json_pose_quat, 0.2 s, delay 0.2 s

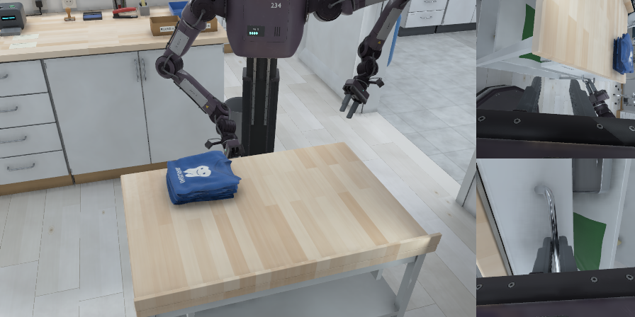R 358 -83 704, 82 27 -50, -48 -15 -87, 10. L 173 338 886, 67 -43 -61, 22 -67 71, 40. Base. Camera 1731 -52 1713, -82 -2 -56, -3 100 2
{"right": {"position": [0.358, -0.083, 0.704], "rotation": [0.405, -0.701, 0.509, -0.293], "gripper": 0.010}, "left": {"position": [0.173, 0.338, 0.886], "rotation": [0.329, 0.865, 0.237, 0.294], "gripper": 0.040}, "base": [0.000, 0.000, 0.000]}

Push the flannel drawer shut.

{"right": {"position": [0.364, -0.082, 0.705], "rotation": [0.407, -0.699, 0.509, -0.294], "gripper": 0.000}, "left": {"position": [0.172, 0.338, 0.886], "rotation": [0.329, 0.865, 0.237, 0.295]}}
